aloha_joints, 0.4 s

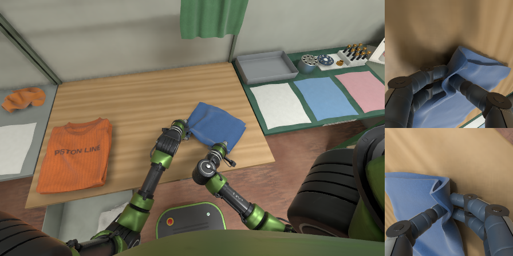R joints -38 -24 119 -71 -84 -97, 385 -206 830, 38 -36 -85, -61 60 -52, 1, tips 0 -9 144, 12 9 145, -12 10 145. L joints -32 -5 103 -9 -30 -156, 524 -61 830, 37 -37 -85, 85 -22 47, 1, tips 0 9 143, 12 -9 145, -12 -10 145. Torso joints 608. Base. Head -10 60. Camera 98 -12 1597, 49 -9 -87, -17 -99 0
[-0.553, -0.081, 1.803, -0.163, -0.516, -2.722, 0.01, 0.000, 0.009, 0.143, 0.012, -0.009, 0.145, -0.012, -0.010, 0.145, -0.668, -0.422, 2.078, -1.239, -1.474, -1.689, 0.01, 0.000, -0.009, 0.144, 0.012, 0.009, 0.145, -0.012, 0.010, 0.145, 0.608, 0.000, 0.000, 0.000, -0.173, 1.046]

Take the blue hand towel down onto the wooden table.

[-0.529, -0.157, 1.836, -0.130, -0.394, -2.733, 0.00, 0.000, -0.002, 0.138, 0.012, -0.001, 0.141, -0.012, -0.001, 0.142, -0.801, -0.429, 2.038, -1.333, -1.581, -1.605, 0.00, 0.000, 0.003, 0.138, 0.012, 0.000, 0.142, -0.012, 0.000, 0.142, 0.608, 0.000, 0.000, 0.000, -0.172, 1.045]
